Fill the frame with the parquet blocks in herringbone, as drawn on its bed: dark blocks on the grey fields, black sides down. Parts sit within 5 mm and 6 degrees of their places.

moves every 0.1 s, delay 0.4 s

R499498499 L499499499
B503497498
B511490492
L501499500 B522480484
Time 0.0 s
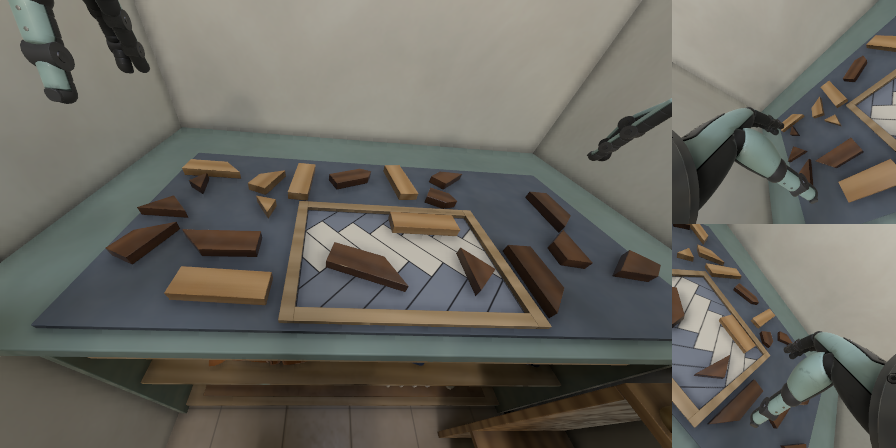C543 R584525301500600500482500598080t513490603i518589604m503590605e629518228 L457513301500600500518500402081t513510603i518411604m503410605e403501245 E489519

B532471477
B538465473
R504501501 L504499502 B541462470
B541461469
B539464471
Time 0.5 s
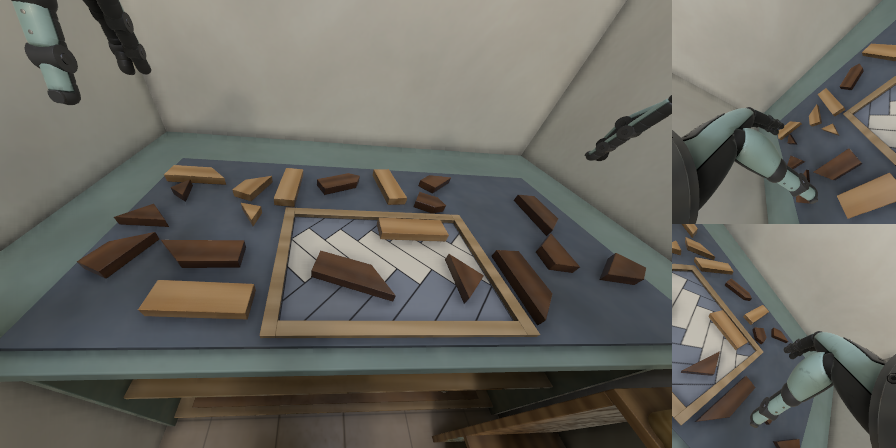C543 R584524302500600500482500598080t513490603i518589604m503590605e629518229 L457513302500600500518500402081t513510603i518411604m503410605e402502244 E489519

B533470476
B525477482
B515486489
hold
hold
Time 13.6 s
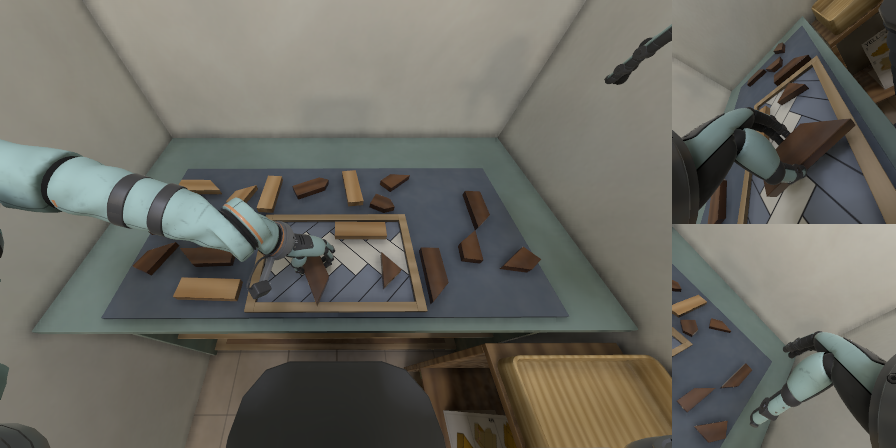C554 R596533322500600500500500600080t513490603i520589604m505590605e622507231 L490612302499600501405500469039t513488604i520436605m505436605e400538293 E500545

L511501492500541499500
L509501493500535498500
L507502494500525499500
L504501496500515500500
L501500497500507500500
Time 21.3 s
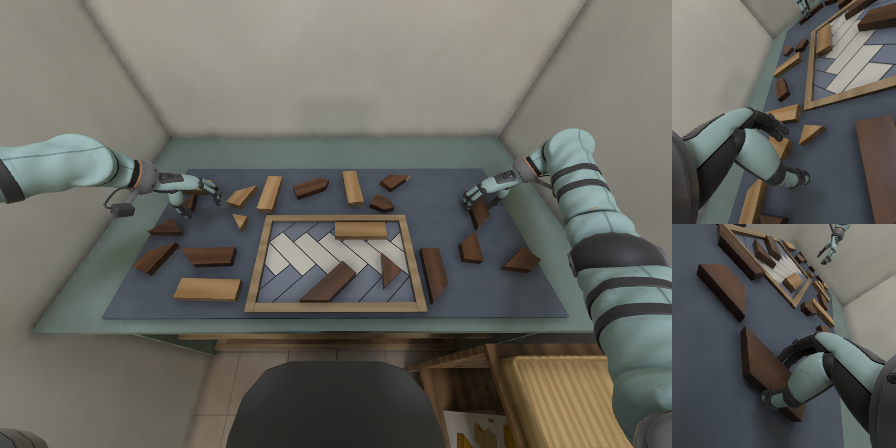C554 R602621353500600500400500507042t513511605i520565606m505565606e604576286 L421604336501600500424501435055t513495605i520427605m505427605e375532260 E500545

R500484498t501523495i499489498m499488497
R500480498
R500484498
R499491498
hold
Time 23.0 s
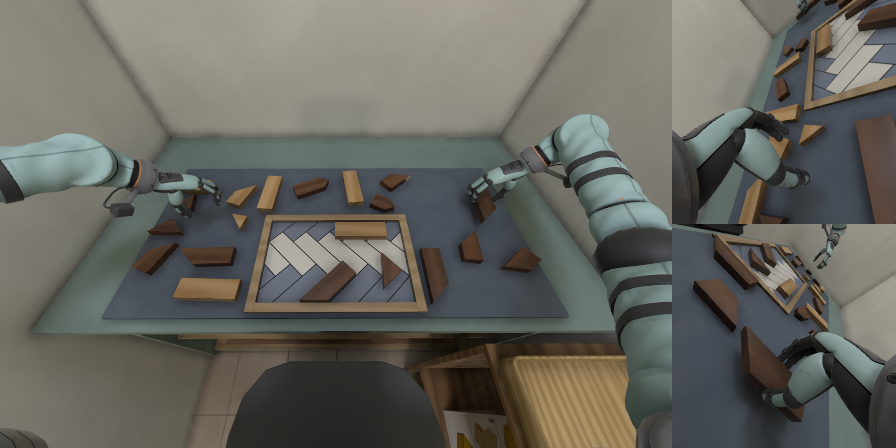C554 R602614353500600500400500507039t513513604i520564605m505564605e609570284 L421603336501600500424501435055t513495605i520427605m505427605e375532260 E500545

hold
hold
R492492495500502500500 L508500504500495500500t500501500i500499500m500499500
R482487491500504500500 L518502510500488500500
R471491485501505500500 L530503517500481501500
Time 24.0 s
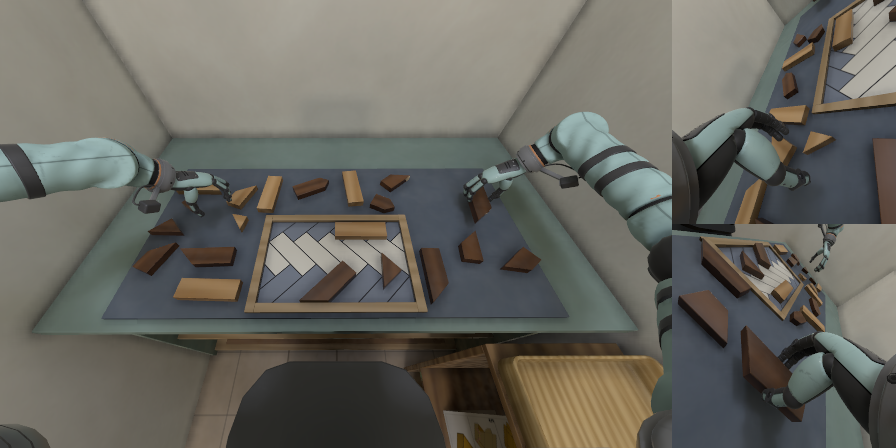C554 R594611350501600501401501512039t513513604i520564605m505564605e618564278 L429605341500600500436500423057t513495605i520426605m505426605e379530267 E500545

R446498473500509501500 L554506533501466500500
R445498473500509501500 L555506534501465500500
R445498473500509501500 L551506530501467500500
R444498473500509501500 L543505524501473500500
R443498473501509501500 L531503517501481500500
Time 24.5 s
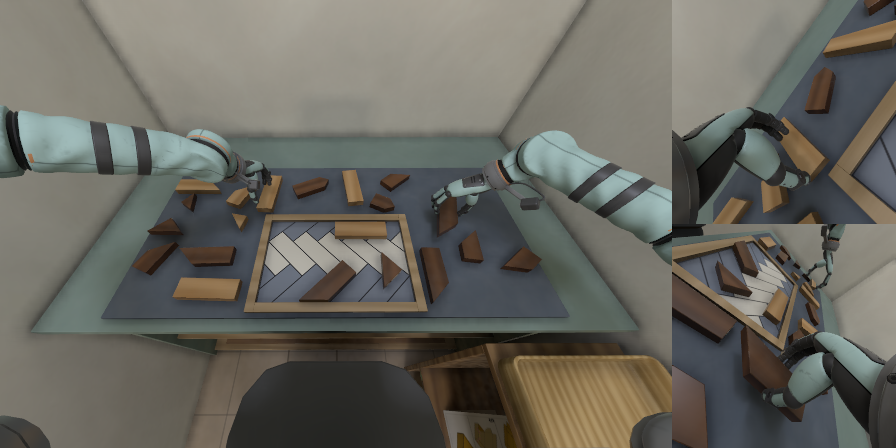C554 R569611338501600501404501527039t513513604i520564605m505564605e624562269 L455609356500600500485500401057t513496605i520426605m505426605e400530291 E500545

R444498472501509501500 L517502509501488500500
R444498472500509500500 L507502503501494500500
R444499473500509500500
R444499474500509501500
R445499474500509501500e453523528
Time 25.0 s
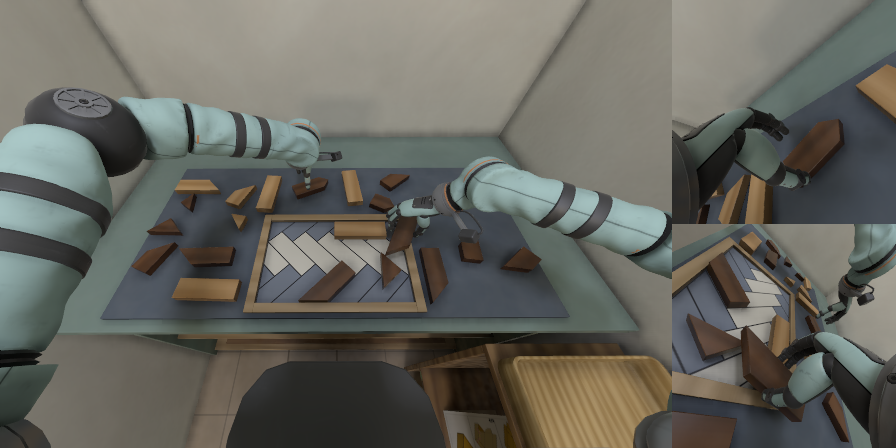C554 R538611323501600501410500543039t513513604i520564605m505564605e620563274 L479612372500600500538500408057t513496605i520426605m505426605e435538305 E500545

R445500474500509500500
R445501473500509500500
R450500475500509501500
R458500479500508501500
R470501484500505500500
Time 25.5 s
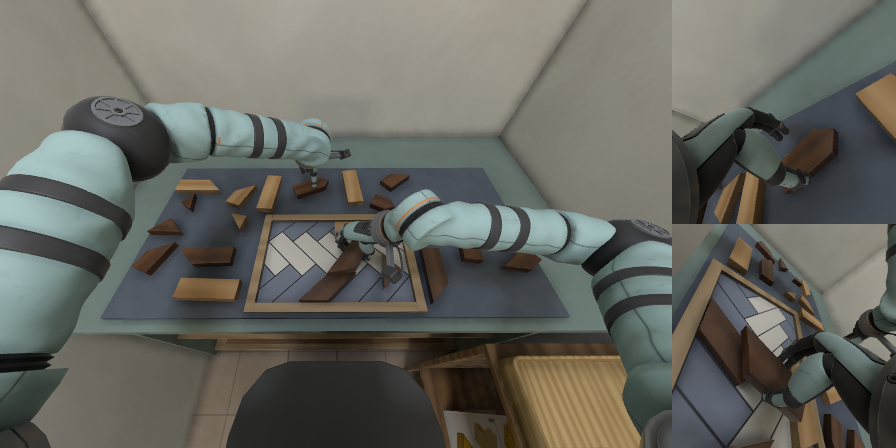C554 R508612309501600502418500558039t513513604i520564605m505564605e600573289 L482613373500600501543501410057t513496605i520426605m505426605e440539305 E500545

R483501490500503500500
R492499495 L501498499
hold
hold
R501499499
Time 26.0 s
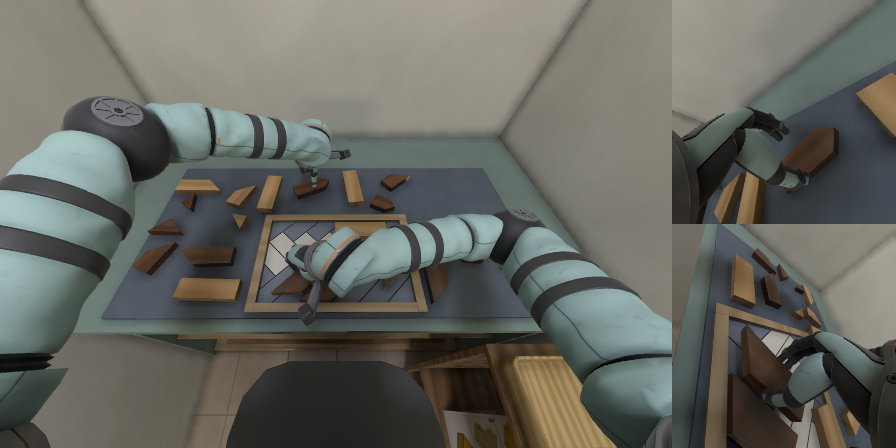C554 R484613298502600501428500569039t513513604i520564605m505564605e572579299 L482613373500600501543501410057t513496605i520426605m505426605e440539306 E500545

hold
hold
hold
hold
R500499500
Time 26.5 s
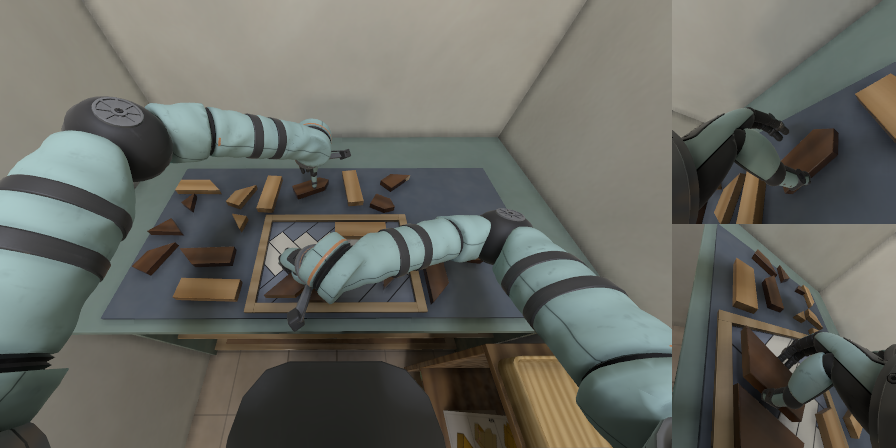C554 R482613296502600501428500570039t513513604i520564605m505564605e569579299 L482613373500600501543501410057t513496605i520426605m505426605e440539305 E500545

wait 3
R501500499 L499506499
R502502500500499501500 L499514499t500497500i500503500m500503500
R502504500 L500514499t500495500i500505500m500505500
R501505499500500500500 L500511499i500505500m500505500
R500505499 L500507499t500495500i500505500m500505500
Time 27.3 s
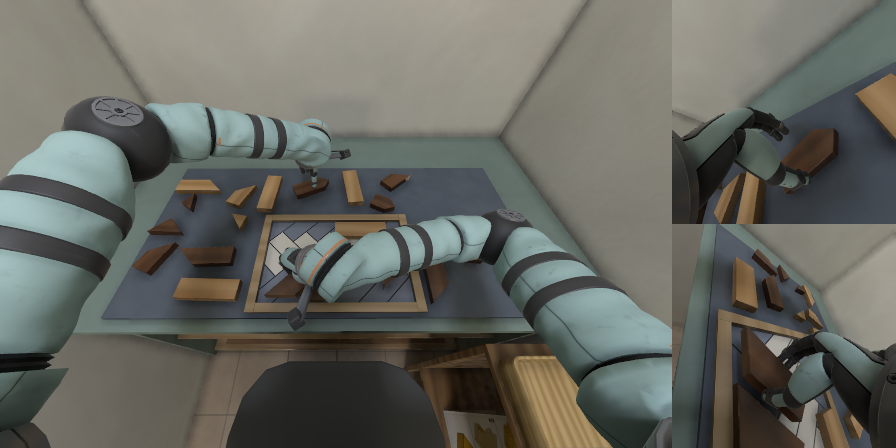C554 R482614297502600501428500570039t513513604i520564605m505564605e569580299 L482613373500600501543501410057t513496605i520426605m505426605e440539305 E500545

R500504498 L500503499500500500500t500496500i500505500m500505500
R501502497 Lt500496500i500505500m500505500
R501501497 Lt499496500i500505500m500505500
R500501499498500498500 Lt500497500i500501500m500501500
R499502500495500495500 Lt500488499i500504500m500504499
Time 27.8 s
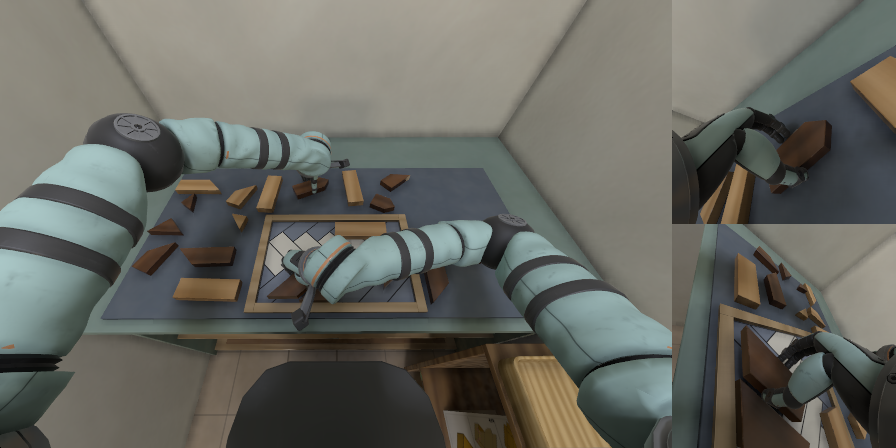C554 R482617297501600501428500569039t513513604i520564605m505564605e570582297 L481621373500600501543500410047t513491605i520432605m505431605e441544306 E500545

R497502502491500491500 Lt502480496i499508498m500508497
R496502502490500490500 Lt502477495i499510498m500510497
R497501500493500493500 L499495499t502477495i499512498m499512497
R499499499497500497500 L500490498
R500498498499500499500 L501484498e501490499
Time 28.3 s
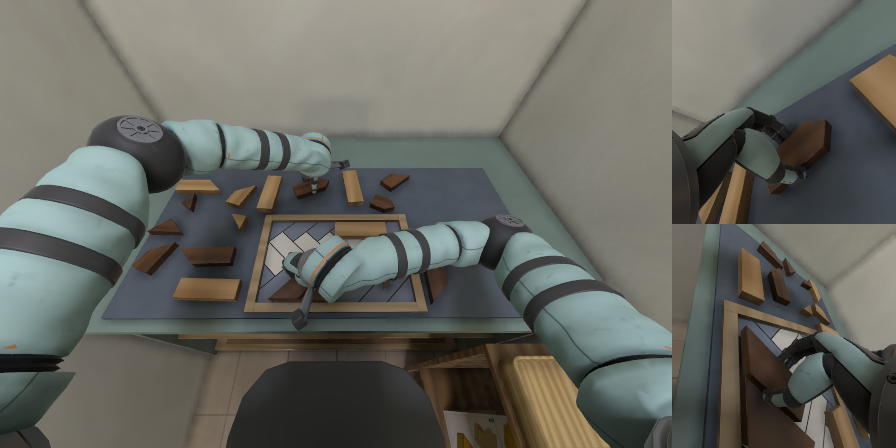C554 R482619297505600497428505569039t513513604i520564605m505564605e569581298 L481621373500600500543500410041t513489605i520435605m505435605e441545306 E500545

L501480498i499512498m500512497
L500484498
R500499499 L499491499
hold
L500498499
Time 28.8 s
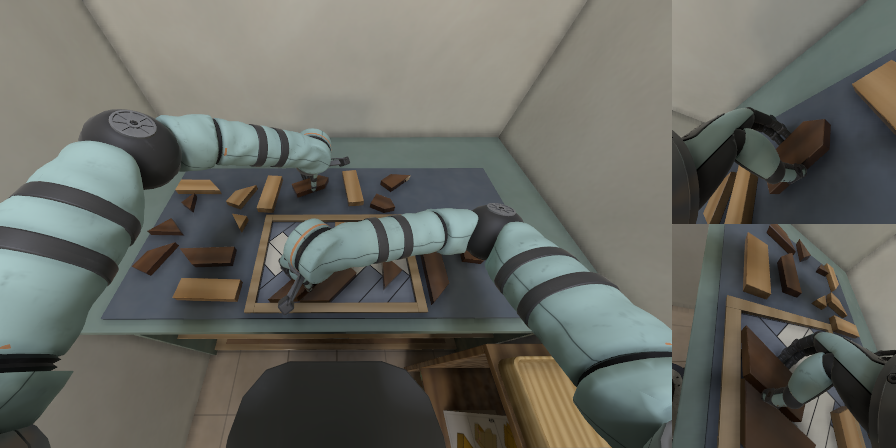C554 R482620297516598486430521568039t513513604i520564605m505564605e565577300 L482618373501600501543500410039t513487605i520436605m505436605e441542306 E500545

R500498499
hold
Rt501517497i499491499m501491498
Rt500506500i500497500m500497500
Rt500499500i500501500m500501500 L500497498500501500500
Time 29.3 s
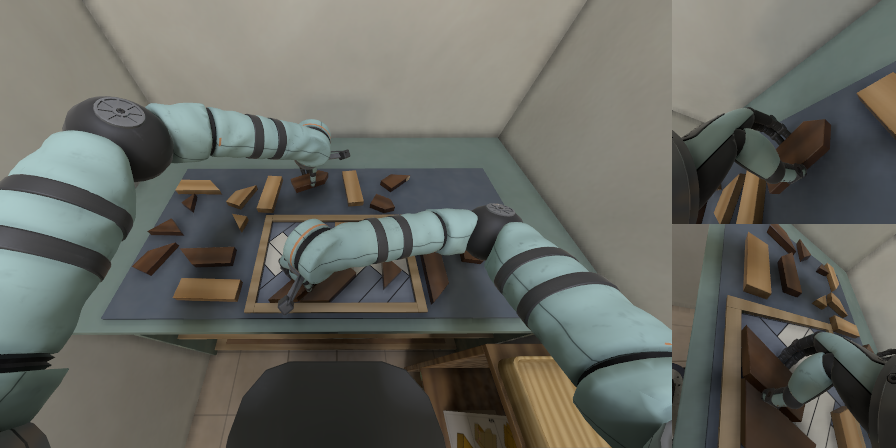C554 R481620297516598486430521568039t513513604i520564605m505564605e564578300 L481614373500600500543500410039t513487605i520436605m505436605e440539305 E500545

Rt500499500i500501500m499501500 L499492495500507500500
Rt500499500i500502500m500502500 L498487492500514500500
R500496499t500498500i500502500m500502500 L496490487500524500500
R500494499t500495500i500506500m500506500 L494496481500533500500
R500492499t500495500i500506500m500507500 L493498475500540500500
R501489500500501500500t500499500i500502500m500502500 L492499471500544499500e455498486
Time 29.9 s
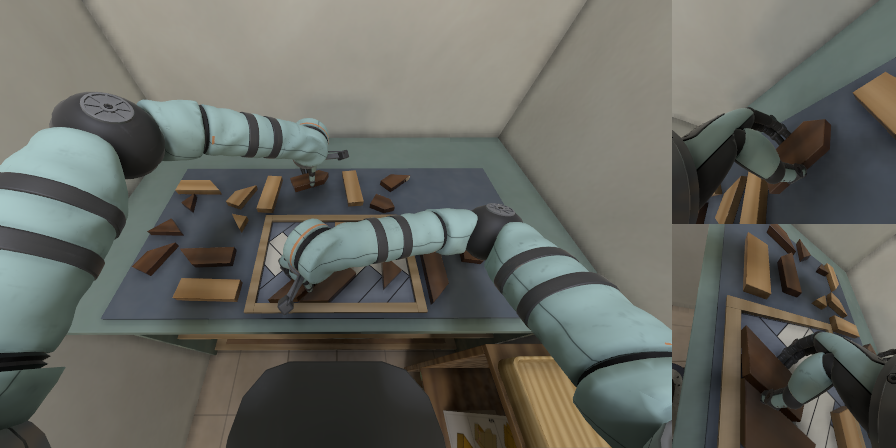C554 R481620297516598486430521568043t513510604i520566605m505566605e564578300 L481612372500600500536500407039t513487605i520436605m505436605e438538305 E500545

R506483505501504501500t500497500i500504500m500504500 L492499468500546499500
R513480511502508501500t500498500i500503500 L493499465499546500500
R522485520503514502500 L494499463499545500500
R530492527503519503500 L494499461500544499500
R536496533504522504500 L494499458500545499500
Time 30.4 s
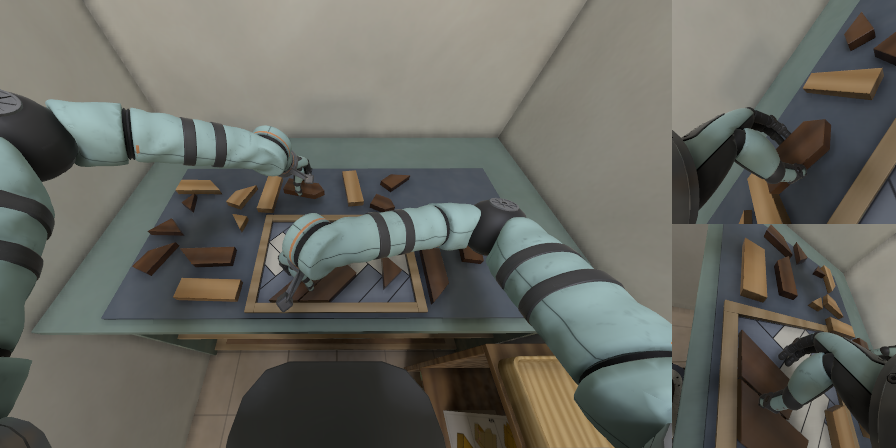C554 R482616298515598486430520569052t513507604i520571605m505571606e565575301 L478611360501600501467501406039t513487605i520436605m505436605e417535300 E500545

R540498537506524503500e533501491 L494500454499546500500
R541500539507526502500 L494500450499547500500
R540502538507526502500 L494500448499547500500
R536504533506523501500 L494501445498546500500
R530504527505518500500 L494502443498545500500e497509498
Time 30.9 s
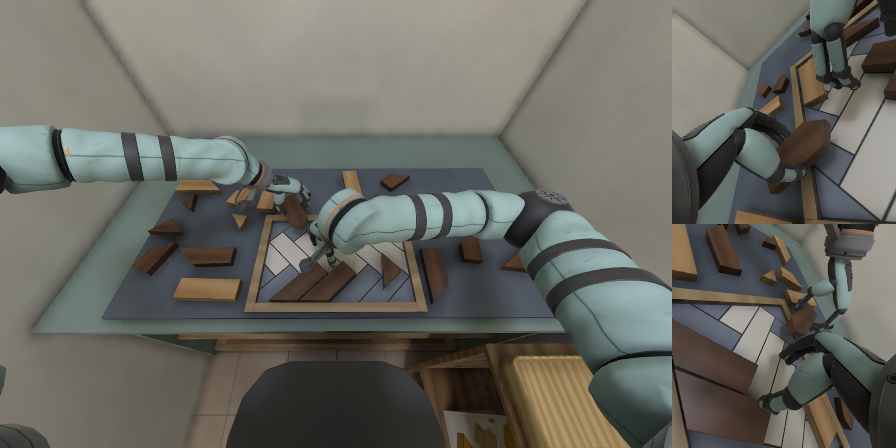C554 R497611313505599489456512589057t513505605i520574605m505574606e577570301 L474611339500600500407500464039t513487605i520436605m505436605e399538292 E500545

R520504517504512500500 L495502448498540500500e501504501
R510503508503507500500 L496502456499533501500
R504501503 L497501469499523501500
L498501482499513501500
L500500492
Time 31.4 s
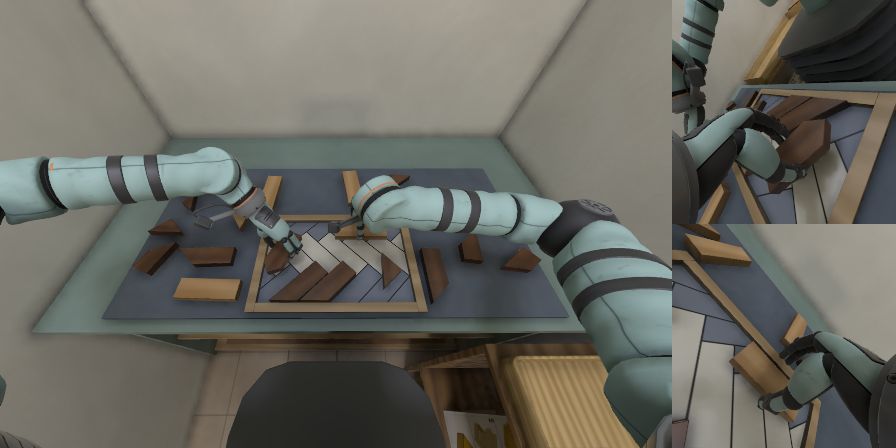C554 R515613331500600498496502600057t513505605i520574605m505574606e590570296 L470612310500600500412500547039t513487605i520436605m505436605e392547287 E500545

L500499497499501500500
hold
hold
R500505500 L498501499
R501512501500501500500t500503500i500497500m500497500 L496504498500500499500
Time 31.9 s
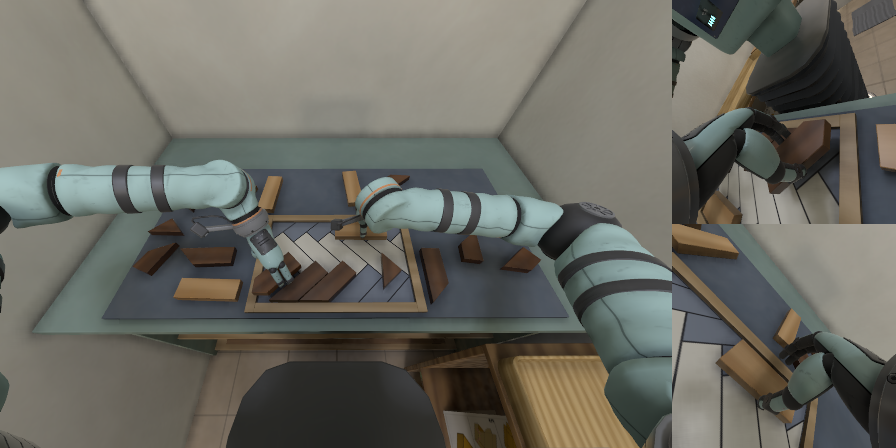C554 R517614333500600500500500600057t513505605i520574605m505574606e591571296 L469614299499600500429500571039t513487605i520436605m505436605e393548288 E500545

R501514500t500505500i500495500m500495500 L497505498
R500512499t500505500 L500505499
R500507499t500505500i500495500m500495500 L501505499
R501503499t500504500i500495500m500495500 L501505498
Rt500504500i500495500m500495500 L502503497
